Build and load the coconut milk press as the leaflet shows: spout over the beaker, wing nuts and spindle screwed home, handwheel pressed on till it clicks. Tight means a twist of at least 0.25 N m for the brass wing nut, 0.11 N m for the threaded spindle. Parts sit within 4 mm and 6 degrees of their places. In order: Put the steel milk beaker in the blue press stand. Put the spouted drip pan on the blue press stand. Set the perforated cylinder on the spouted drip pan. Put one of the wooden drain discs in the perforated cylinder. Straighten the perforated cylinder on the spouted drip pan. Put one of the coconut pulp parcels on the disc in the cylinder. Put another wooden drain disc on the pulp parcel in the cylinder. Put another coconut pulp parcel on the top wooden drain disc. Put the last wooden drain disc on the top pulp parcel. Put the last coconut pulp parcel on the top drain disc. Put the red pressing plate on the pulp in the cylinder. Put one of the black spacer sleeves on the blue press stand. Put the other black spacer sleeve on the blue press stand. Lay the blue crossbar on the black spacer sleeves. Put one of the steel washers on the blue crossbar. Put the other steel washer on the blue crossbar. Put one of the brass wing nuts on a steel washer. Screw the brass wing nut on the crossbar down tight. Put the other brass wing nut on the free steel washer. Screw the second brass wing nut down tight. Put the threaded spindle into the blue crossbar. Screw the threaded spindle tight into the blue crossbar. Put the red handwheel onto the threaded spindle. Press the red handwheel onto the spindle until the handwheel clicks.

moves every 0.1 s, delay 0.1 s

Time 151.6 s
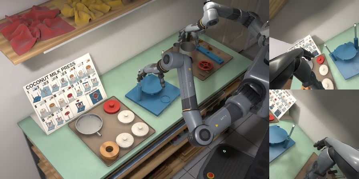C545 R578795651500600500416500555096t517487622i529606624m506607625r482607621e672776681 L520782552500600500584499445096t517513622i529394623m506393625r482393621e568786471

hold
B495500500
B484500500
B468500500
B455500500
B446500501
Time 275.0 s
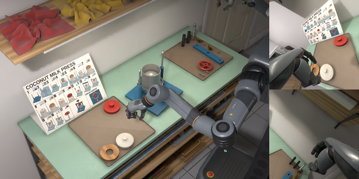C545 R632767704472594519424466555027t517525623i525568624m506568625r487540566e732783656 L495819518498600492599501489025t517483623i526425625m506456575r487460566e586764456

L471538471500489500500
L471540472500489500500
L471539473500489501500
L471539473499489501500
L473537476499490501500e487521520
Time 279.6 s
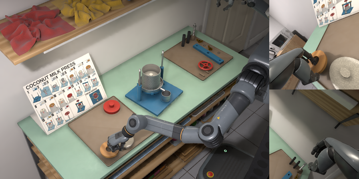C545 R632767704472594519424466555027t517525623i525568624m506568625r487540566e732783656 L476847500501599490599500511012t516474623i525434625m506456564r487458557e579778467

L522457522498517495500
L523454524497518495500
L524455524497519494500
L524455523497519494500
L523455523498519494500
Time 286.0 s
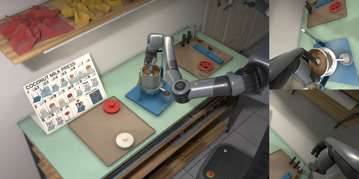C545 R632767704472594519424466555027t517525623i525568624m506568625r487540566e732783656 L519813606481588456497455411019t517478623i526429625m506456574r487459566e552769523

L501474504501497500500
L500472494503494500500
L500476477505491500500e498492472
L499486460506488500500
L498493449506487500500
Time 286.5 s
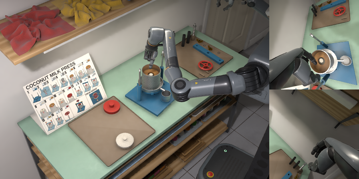C545 R632767704472594519424466555027t517525623i525568624m506568625r487540566e733783656 L520800602485590459506459409019t517478623i526429625m506456574r487459566e551765513

L499499445506487500500
L499500444506487500500
L498502446506487500500
L495505446506487500500
L490511448506487501500
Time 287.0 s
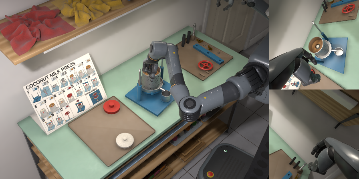C545 R632767704472594519424466555027t517525623i525568624m506568625r487540566e732783656 L519800575492594467527470409019t517478623i526429625m506456574r487459566e558763487

L485518451506487502500
L481524456506487502500
L477528460506487502500
L474531464506487503500
L473533465506487503500
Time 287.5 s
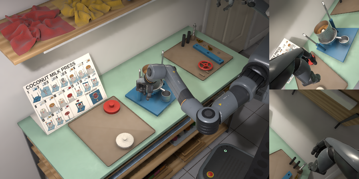C545 R632767704472594519424466555027t517525623i525568624m506568625r487540566e732783656 L509811549496597478552483416019t517478623i526429625m506456574r487459566e574756465

L474533465505488503500
L473534465505488503500
L473533466506487503500
L474533466506487503500
L474533465505488504500
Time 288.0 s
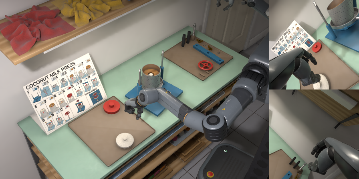C545 R632767704472594519424466555027t517525623i525568624m506568625r487540566e732783656 L495829531496599487571494429019t517478623i526429625m506456574r487459566e579764461

L475532467505488504500
L480531473504490503500
L488527484502494502500
L494519494501498501500
L498508499
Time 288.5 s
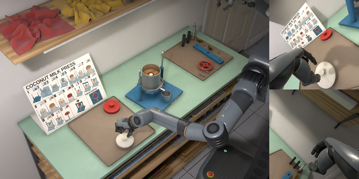C545 R632767704472594519424466555027t517525623i525568624m506568625r487540566e732783656 L484845517493600494581502442019t517478623i526429625m506456574r487459566e581774463

hold
hold
hold
hold
hold
hold
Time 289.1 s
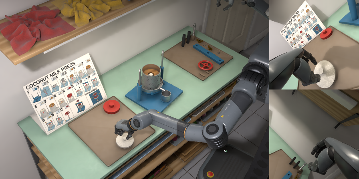C545 R632767704472594519424466555027t517525623i525568624m506568625r487540566e732783656 L484846517493600494581502442019t517478623i526429625m506456574r487459566e581774463

L500508501
L500516501
L500518501
L500515500500500501500
L500509500
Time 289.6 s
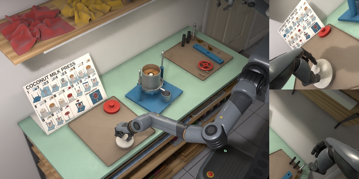C545 R632767704472594519424466555027t517525623i525568624m506568625r487540566e732783656 L484853518492600494581503442019t517478623i526429625m506456574r487459566e581778465

hold
Lt500496500i499507499
Lt500496500
hold
Lt501495500i500504500
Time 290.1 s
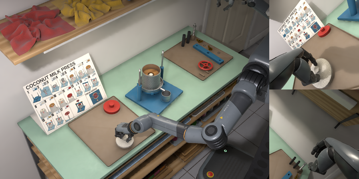C545 R632767704472594519424466555027t517525623i525568624m506568625r487540566e732783656 L484853518492599494581503442014t516477623i525436625m506456574r487459566e581779465

Li500503500
Lt501495500i500499500
Lt500494500
hold
Lt501494500
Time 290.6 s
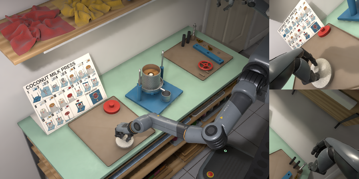C545 R632767704472594519424466555027t517525623i525568624m506568625r487540566e732783656 L484853518492599494581503442011t516473624i525435625m506456574r487459566e581778465

Lt501493499
Li500499500
Li500503499
Lt502489497i499510497m500500498r500500498
Lt503483495i499516495m500500497r500500497
Lt503482494
Lm500500497r500500497
Lt503484495m500500497r500500497
Lm500500497
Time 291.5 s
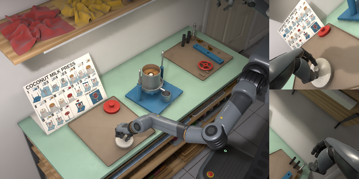C545 R632767704472594519424466555027t517525623i525568624m506568625r487540566e732783656 L484853518492599494581503442006t515468623i525436624m506456570r487459562e581779465

Lm500500497r500500497
L500501499
L500497499i499514495m500500497r500499497
L500492500
L500487500m500500497r500499498
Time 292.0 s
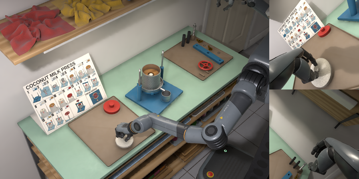C545 R632767704472594519424466555027t517525623i525568624m506568625r487540566e732783656 L484852518492599494581503442006t515468623i525436624m506456566r487459558e581778465

L503481502
L506474505e501481491
L511466510e503478489
L519462515500499499500e506478488
L523458519e507477488
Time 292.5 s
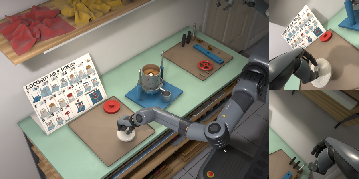C545 R632767704472594519424466555027t517525623i525568624m506568625r487540566e732783656 L489837522492599494582503442006t515468623i525436624m506456564r487458557e583769460

L524456520e506477490
L524456520e505477492
L524457520e504479494
L525457522500499500500e504483495
L525457524
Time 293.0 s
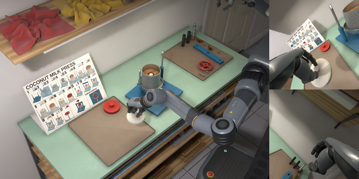C545 R632767704472594519424466555027t517525623i525568624m506568625r487540566e732783656 L502814532492599494582503443005t515468623i525436624m506456564r487458557e586758455

L525461528
L525467534
L524475541
L523485546t505484495i499515495m500499499r500499499e476464519
L520492543500499499500e476467520
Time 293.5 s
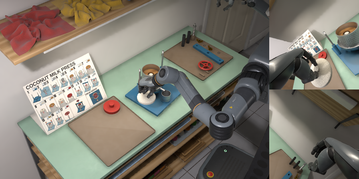C545 R632767704472594519424466555027t517525623i525568624m506568625r487540566e732783656 L515799552492599493582503443006t515468623i525436624m506456564r487458557e579747460

L515496536e478501517
Re500499500 L513499533e478533518
L514501536
L515500543501500500500
L515499550
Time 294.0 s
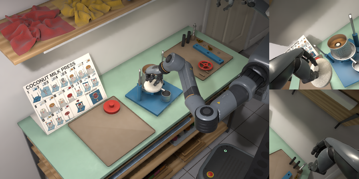C545 R631767704472594519424466555027t517525623i525568624m506568625r487540566e732783656 L523798572493600494583503445006t515468623i525436624m506455563r486457556e567759473

L512499553
L505499554
L496499553
L490500550
L487502546501499501500
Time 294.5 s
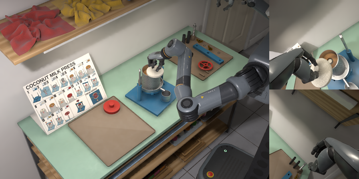C545 R632767704472594519424466555027t517525623i525568624m506568625r487540566e733783656 L524798600493600494583502445006t516468623i525436624m506455563r486457556e555771501

L488507536
L492514521
L496515507
L498509500501500500500
hold
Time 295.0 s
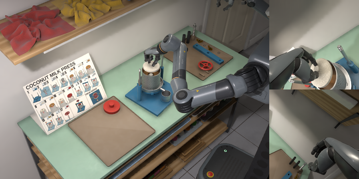C545 R632767704472594519424466555027t517525623i525568624m506568625r487540566e733783656 L521804611492600494584503445006t516468623i525436624m506455563r486457556e554774512

hold
hold
hold
L500499499
hold
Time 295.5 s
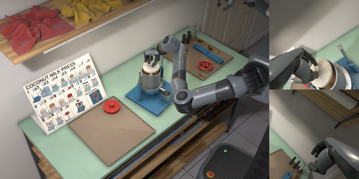C545 R632767704472594519424466555027t517525623i525568624m506568625r487540566e733783656 L521804611492600494584503445006t516468623i525436624m506455563r486457556e554774511

hold
hold
L501506500
L501513499
L501516499500500501500e502504496
L501515500501500501500e502503496
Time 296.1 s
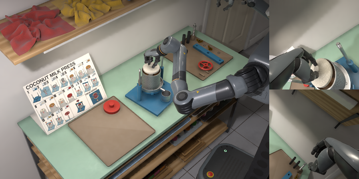C545 R632767704472594519424466555027t517525623i525568624m506568625r487540566e733783656 L521807611492600494584503445006t516468623i525436624m506455563r486457556e555776510

L501515500
L501515500
L501511500
L500508500501500501500
hold
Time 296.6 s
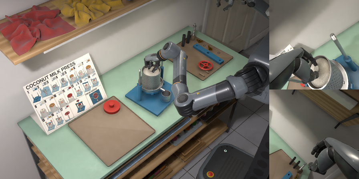C545 R632767704472594519424466555027t517525623i525568624m506568625r487540566e733783656 L521815611491600495584505445006t516468623i525436624m506455563r486457556e556778509

L500501499500500500500
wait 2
L500500500t504488497i499512496
Lt501496499i499504499
Lt500501500i500499500
Lt500501500i500499500
Lt500502500i500498500
Lt500502500i500498500
Lt500502500i500498500
Lt500502500
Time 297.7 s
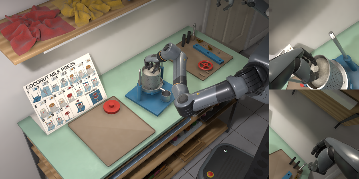C545 R632767704472594519424466555027t517525623i525568624m506568625r487540566e733783656 L521815611491600496584505445011t515471623i525432625m506455563r486457556e556778509

Li500501500
Lt501502500
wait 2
L500494500
L500487499t500503500i500498500m500500501r500500501
L498479495t500509500i501492500m500501505r500501505
L495475490500499500500m500500506
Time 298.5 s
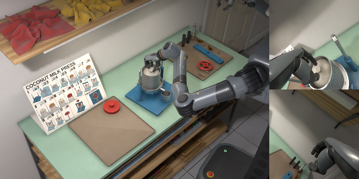C545 R632767704472594519424466555027t517525623i525568624m506568625r487540566e733783656 L521810610491599496584505445016t516476623i525431625m506455565r486457557e555777509

L488472479500498500500t501507500m500500506r500501505
L481470469500498500500i500497500m500500506r500501505
L475471464499497499500m500501505r500501505e499478474
L471473465499497499500m500501504r500501504
L465478470500497500500
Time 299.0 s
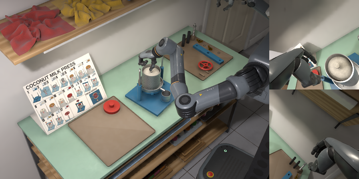C545 R632767704472594519424466555027t517525623i525568624m506568625r487540566e733783656 L510795595492600495586504449026t517483623i526425625m506456574r487459566e555767498

L458485474500497500500
L453491479499497500500
L449496484500497500500
L449500486500497500500
L449502486500497500500
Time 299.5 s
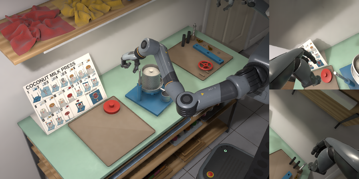C545 R632767704472594519424466555027t517525623i525568624m506568625r487540566e733783656 L485791584493600494589503454026t517483623i526425625m506456574r487460566e554764498

L451509487500497501500
L454518488500497501500
L466531491500497501500
L477543495500497501500
L488551497499497501500e503516508
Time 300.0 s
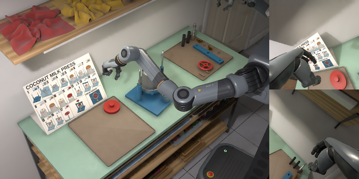C545 R632767704472594519424466555027t517525623i525568624m506568625r487540566e733783656 L464804578494600493591503459026t517483623i526425625m506456574r487460566e552767507

L496554500499497501500e504517506
L500555501500497501500
L501555501500497500500
L501552500500497500500
L501549500
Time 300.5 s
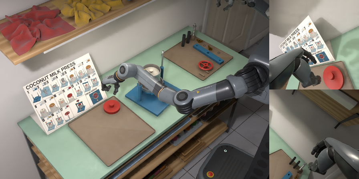C545 R632767704472594519424466555027t517525623i525568624m506568625r487540566e733783656 L463832578494600492593502464026t517483623i526425625m506456574r487460566e555777512

L501541500500498501500
L500529500
L500516500500500500500
hold
hold
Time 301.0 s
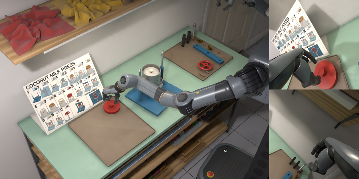C545 R632767704472594519424466555027t517525623i525568624m506568625r487540566e733783656 L463845578494600492594502465026t517483623i526425625m506456574r487460566e557782516

hold
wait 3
L500507500
L500514500
L500515500
L500512500
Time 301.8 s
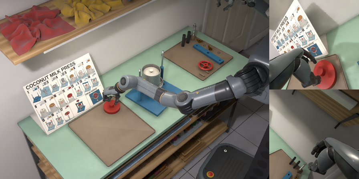C545 R632767704472594519424466555027t517525623i525568624m506568625r487540566e733783656 L464849578494600492594502465026t517483623i526425625m506456574r487460566e558783518

L500511500
L500510500
L500506500
hold
hold
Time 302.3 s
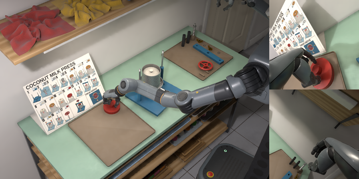C545 R632767704472594519424466555027t517525623i525568624m506568625r487540566e733783656 L463854578494600492594502465026t517483623i526425625m506456574r487460566e558785520

Lt500498500i500502500
Lt500495500i500504500
hold
Li500504500
Lt500497500i500504500
Lt500497500i500504500
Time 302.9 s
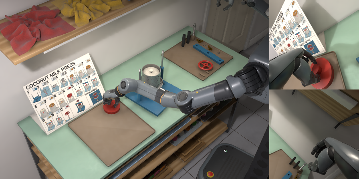C545 R632767704472594519424466555027t517525623i525568624m506568625r487540566e733783656 L464854578494600492594503465018t517478623i526430625m506456574r487460566e558785520

Li500504500
Lt500502500i500504500
Li500504500
Lt500500501i500499500
Lt501493499i500505498m500500499r500500499
Lt501486497i499511496m500500497r500500497
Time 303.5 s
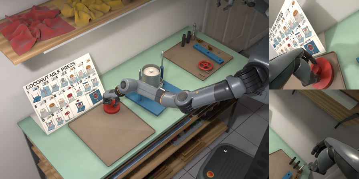C545 R632767704472594519424466555027t517525623i525568624m506568625r487540566e733783656 L463854578494600492594503465016t517477624i525434624m506456574r487460566e558785520

Lt502482496i499516495
Lt501484496m500500497r500500497
Lm500500497r500500497
Lm500500497
Lm500500497r500500497
Lt503484496m500500497r500500497
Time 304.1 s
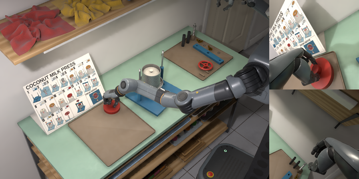C545 R632767704472594519424466555027t517525623i525568624m506568625r487540566e733783656 L464854578494600492594503465013t516475623i525436624m506456569r487460562e558785520

hold
L500499500m500500497r500499498
L500495500
L500491500
L500483500m500499498r500499499
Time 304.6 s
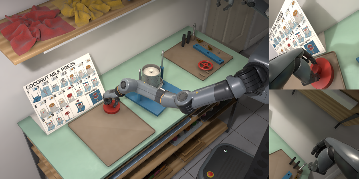C545 R631767704472594519424466555027t517525623i525568624m506568625r487540566e733783656 L463853578494600492594502465013t516475623i525435624m506456565r487459558e558784519

L501475500
L500465500e493486487
L501458500500501500500e492482485
L500450500500502500500
L500444500500502500500
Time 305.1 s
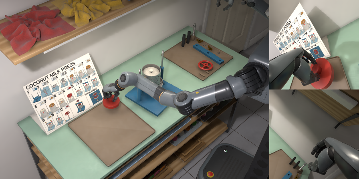C545 R632767704472594519424466555027t517525623i525568624m506568625r487540566e733783656 L463840578494599492594503465013t516475623i525435624m506455563r487458557e556779514

L500440501500503500500
L501441500500503499500
L501441500500502499500
L501442501500502500500
L504441503500503500500e494475498
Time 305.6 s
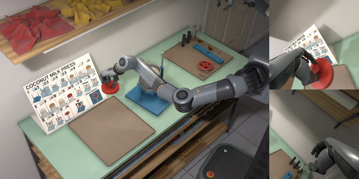C545 R632767704472594519424466555027t517525623i525568624m506568625r487540566e733783656 L463807578494599492592503460013t516475623i525435624m506455563r487458557e552767508

L509444505500503500500
L521451511500503500500
L533463518500503499500
L542478524500503499500
L547490527500503500500
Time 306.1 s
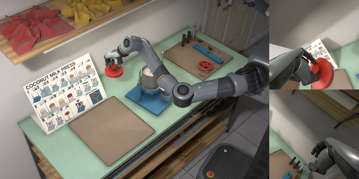C545 R631767704472594519424466555027t517525623i525568624m506568625r487540566e733783656 L471784583493599493590503456013t516475623i525435624m506455563r487458557e551759507

L549497528500503500500e501503498
L550499529e500503503
L550499529500502499500t505485497i499515495r500499499e499503508
L550500529500503499500
L549499528500503499500
